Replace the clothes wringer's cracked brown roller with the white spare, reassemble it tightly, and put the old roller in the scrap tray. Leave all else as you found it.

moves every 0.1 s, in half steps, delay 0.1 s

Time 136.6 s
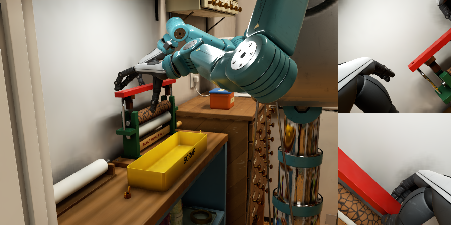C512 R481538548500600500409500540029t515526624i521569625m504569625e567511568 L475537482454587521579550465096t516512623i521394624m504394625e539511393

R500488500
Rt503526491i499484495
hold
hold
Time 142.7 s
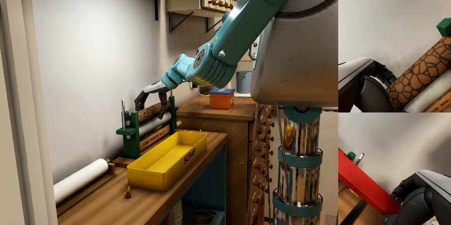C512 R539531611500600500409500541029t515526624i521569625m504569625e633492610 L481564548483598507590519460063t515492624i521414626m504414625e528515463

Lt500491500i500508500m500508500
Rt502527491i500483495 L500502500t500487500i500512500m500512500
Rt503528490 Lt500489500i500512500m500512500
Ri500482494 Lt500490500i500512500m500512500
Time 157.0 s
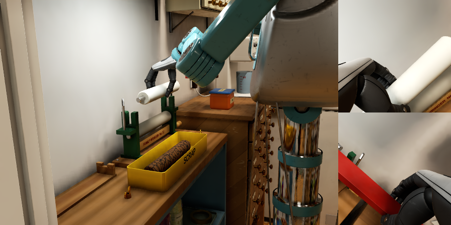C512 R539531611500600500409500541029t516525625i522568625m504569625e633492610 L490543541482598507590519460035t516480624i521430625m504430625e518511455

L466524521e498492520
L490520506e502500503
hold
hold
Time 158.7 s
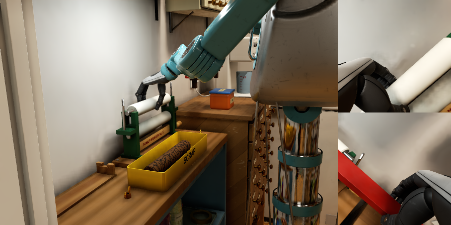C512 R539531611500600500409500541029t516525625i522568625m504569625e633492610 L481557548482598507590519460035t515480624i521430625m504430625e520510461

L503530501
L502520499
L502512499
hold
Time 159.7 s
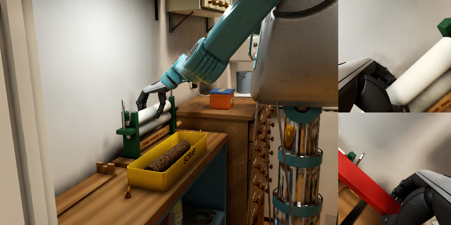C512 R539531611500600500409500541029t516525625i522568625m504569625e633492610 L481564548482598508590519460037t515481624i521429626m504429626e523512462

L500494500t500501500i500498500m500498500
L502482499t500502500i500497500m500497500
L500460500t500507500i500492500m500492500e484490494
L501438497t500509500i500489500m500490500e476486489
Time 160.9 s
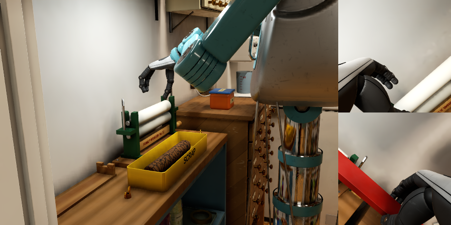C512 R536531607500600500409500541029t515525625i522568625m504569625e630496609 L488540524474596512588528461058t515490624i521417626m504416626e517513435

R445498414 L479494392505498516500e510476382
R447498413 L471496395506500517500e515466382
R447498413 L466496398508500516500e520456386
R447500413498498501500 L465498401507500515500e522448396
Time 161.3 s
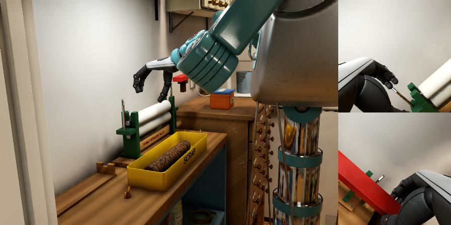C512 R525531590500600500409500541029t515525625i522568625m504569625e613506603 L483538501463592516584540463058t515490624i521417626m504416626e519508410

R447500413 L469498418506500513500e518452417
R447500413 L477500439504500510500
R446498416 L487500465
R446498416 L495500489499500503500
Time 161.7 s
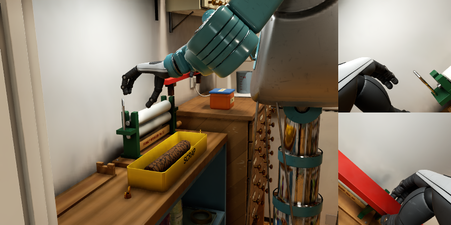C512 R514532571500600500409500540029t515525625i522568625m504569625e595513592 L477537483455587520580549465058t515490624i521417626m504416626e523498392

R448500415
R445500417
R433502431
R420504449
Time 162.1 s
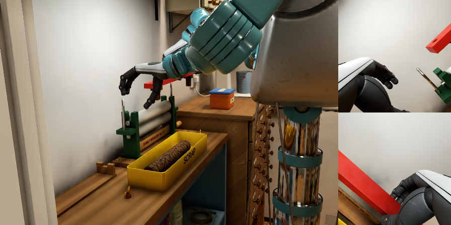C512 R502532553500600500409500540029t515525625i522568625m504569625e580515579 L476537482454587520579550465058t515490624i521417626m504416626e523497391

R415508478
R417512503
R445516511
R479516508
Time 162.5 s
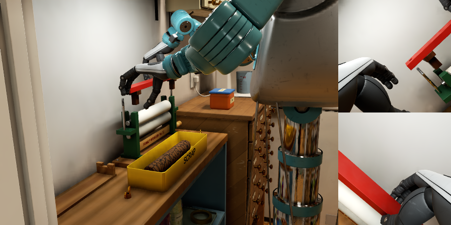C512 R484534547501600500408501540029t515525625i522568625m504569625e567510570 L476537482454587520579550465058t515490624i521417626m504416626e523497391

R498512504
hold
hold
hold
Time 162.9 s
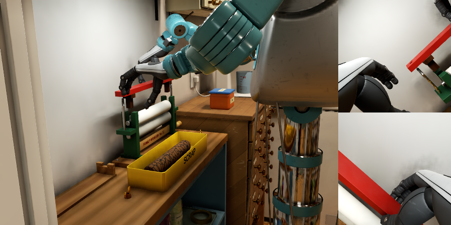C512 R481536548500600500408500540029t515525625i522568625m504569625e566510570 L476537482454587520579550465058t515490624i521417626m504416626e523497391

R499500503
R500502504498502501500
R499504503
R500506500
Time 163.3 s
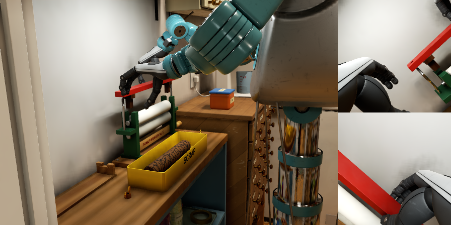C512 R481537548500600499409500541029t515525625i522568625m504569625e567510570 L476537482454587520579550465058t515490624i521417626m504416626e523497391

R500512500
R500518500
R500524500
R500524500
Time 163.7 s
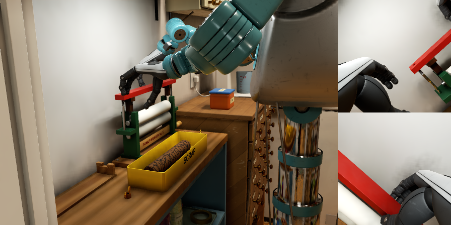C512 R481540548499600499409500541029t515525625i522568625m504569625e568511570 L476537482454587520579550465058t515490624i521417626m504416626e523497391

R502516499
hold
hold
hold
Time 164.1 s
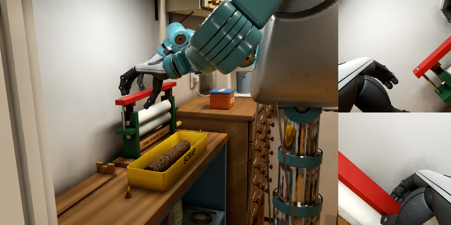C512 R481543548500600499409500541029t515525625i522568625m504569625e569512569 L476537482454587520579550465058t515490624i521417626m504416626e523497391

hold
hold
R498498501
Re497494507
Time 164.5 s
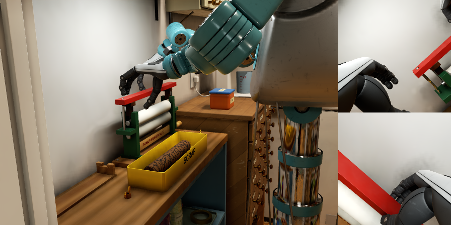C512 R481543548499600499409500541029t515525625i522568625m504569625e569512569 L476537482454587520579550465058t515490624i521417626m504416626e523497391

R498498501
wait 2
Li500499500m500501499
R500498500 Lt501505501i499493501m501512496
Lt501513500i497486500m501530480
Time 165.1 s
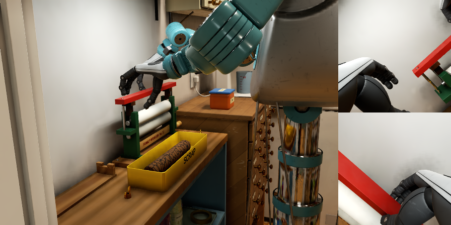C512 R481543548500600499409500541029t515525625i522568625m504569625e568511570 L476537482454587520579550465058t515490624i521417626m504417625e523497391

Lt500519499i495485499m502535462
Lt500517498i496486497m502525460
hold
Li499495499
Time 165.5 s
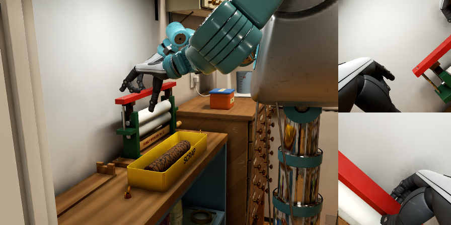C512 R481543548500600499409500541029t515525625i522568625m504569625e568511570 L476537482454587520579550465067t515509624i516399625m506454588e523497391

Lm500500494
hold
hold
R500516500t503520495i499488497m500493498 Lt500497501i500509502m500500499
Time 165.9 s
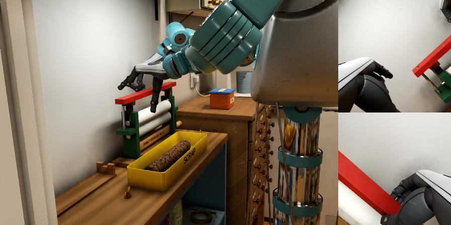C512 R481543548500600499409500541029t515525625i522568625m504569625e568511570 L476537482454587520579550465072t515512623i515394624m506457575e523497391

R500528500t501506499i500496499m500498499 L499500498t500492502i500514502
R500522500t500499500i500501500m500501500 L498506489498498494500t500489501i500516501
R500504500t500499500i500502500m500502500 L498516475497496488500t500488501i500512500
R500490500t500499500i500502500m500502500 L497524462495494484500t500490500i500511500
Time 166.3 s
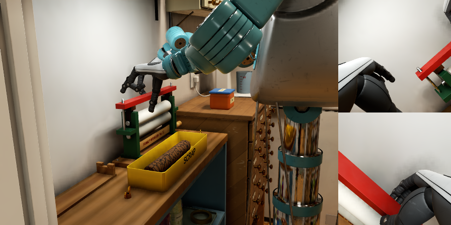C512 R481547548500600499409500541031t516523625i522569625m504570625e569512569 L476538481456587519580548465057t515505625i516408626m506457575e523497390

R501480502t500499500i500502500m500502500 L496530453494492480500t500490500i500505500
R504454502t500493499i500506500m500506500 L494530449492492477500t500490500i500504500
R512436507t500491499i500509500m500509500 L494532449492492477500t500491500i500503500
R542448521i499506500m500506500 L494532449492492477500t500496500i500509500m500500499
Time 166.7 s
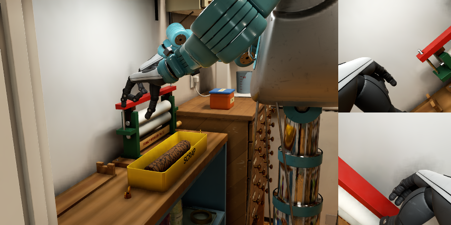C512 R481542549499600499409500541038t515521625i522573625m504573625e568511570 L475544471468594513588535467039t515492625i516418626m506457575e524492386

R576474537t500497500 L496534448492492477500t500502500i500502500m500500499
R596492546 L496534453492492477500t500498500m500499500
R598502549e581518557 L496536457492492477500m500500501
R595516553i500501500e590514559 L495538463492492477500
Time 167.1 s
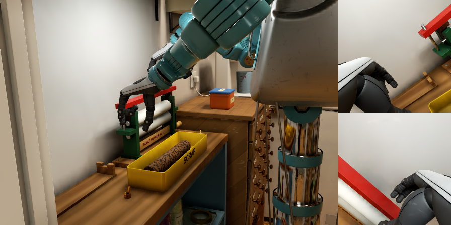C512 R495534555499600499409499541051t515514624i521579625m504579625e578514578 L475552460484598506594517471034t515489625i516422626m506456574e524486382

R592528555e599508555 L493544467492494479500
R586540557501496497500 L495552470493496485500
R576552560502490499500 L499558472497496492500
R566564562502486499500 L502566480500498496500
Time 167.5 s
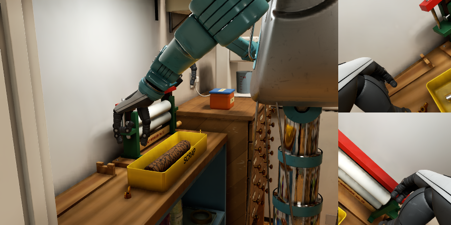C512 R515539566499600499408500540051t515514624i521579625m504579625e599515590 L474561453498600500597502475032t515486625i516421626m506456575e523486383

R556572562499486498500 L499570487e501526513
R550578560499488498500 L500572493
R545582559502488499500 L499570498
R538586549503488501500 L502558499
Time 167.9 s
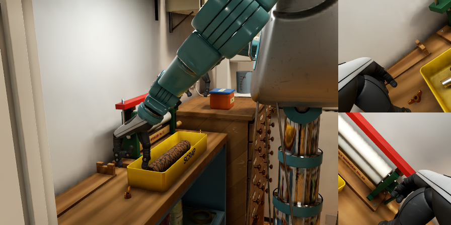C512 R528554580500600499405500531051t515514624i521579625m504579625e619510599 L474576449500600500597500476032t515486625i516421626m506456575e524491385

R529590538500490500500 L500542500
R519592523 L500524500
R510588512
R505574504
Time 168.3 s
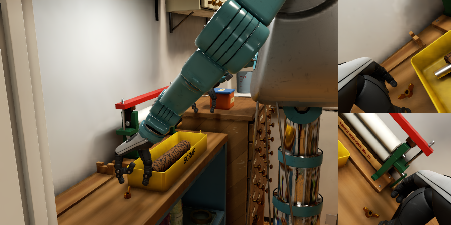C512 R534573588500600500403500524051t515514624i521579625m504579625e627509599 L474586449500600500597500476032t515486625i516421626m506456575e525497388

R502556499
R500530500
hold
hold
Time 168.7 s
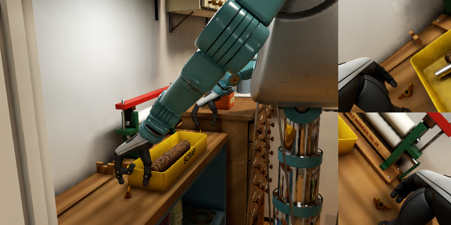C512 R535586589500600500403500524051t515514624i521579625m504579625e626513595 L474586449500600500597500476032t515486625i516421626m506456575e525497388

hold
Ri500501500
Rt500494501i499508502m500490497
Rt500485501i497517501m501472479
Rt500480499i495518499m502467460
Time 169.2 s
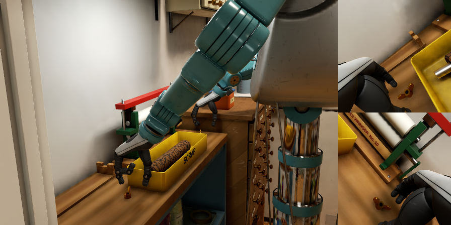C512 R535586589500600500403500524054t515510625i520586627m504572622e626513595 L474586449500600500597500476032t515486625i516421626m506456575e525497388

Rt500481498i496516497m502480462
Rm501492476
Rm500499489
Rm500499494
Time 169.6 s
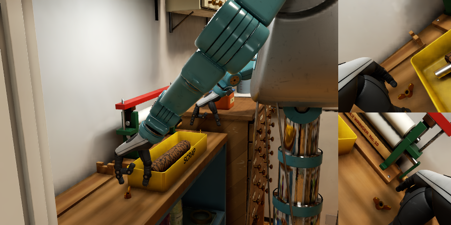C512 R535586589500600500403500524071t515489623i516604624m506544580e626513595 L474586449500600500597500476032t515486625i516421626m506456575e525497388

Rm500500496
hold
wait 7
R497504499500498500500t500508501i499491501 L497504502500498500500t500495500i500505500
R492508498500494500500t500514501i499485501 L493508504500496500500
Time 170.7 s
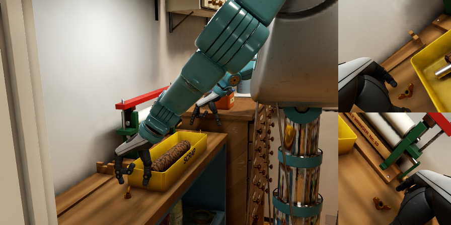C512 R535585589500600500403500524071t515488623i516605624m506544574e626513595 L474586449500600500597500476032t515486625i516421626m506456575e525497388

R489510498500492500500t500515501i500485501 L490512506500494500500t500495500i500505500
R486514497500490500500t500512500i500487500 L490514506500492500500t500495500i500506500
R486514497500490500500t500512500i500487500 L488514508500492500500t500495500
R488516496500490500500t500513500i500488500 L488516508498492501500t500496499i500504499m500500499
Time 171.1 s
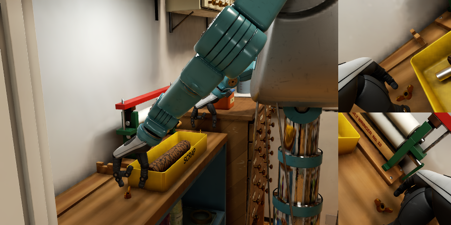C512 R533588588500600500402500519046t515505625i515587625m506544574e623513595 L472588450500600500598500480023t516480625i516427626m506456575e525500391

R489516498501490502500t500512500i500488500 L490516506500494500500t500488497i500511497m500500497
R490518499501492502500t500510500i500495500 L493518504500494500500t499499500i499500500m500500499
R493520500500496500500t500508500i500495500 L495520503m500500501
R497522499t500501499i500495499 L498520501
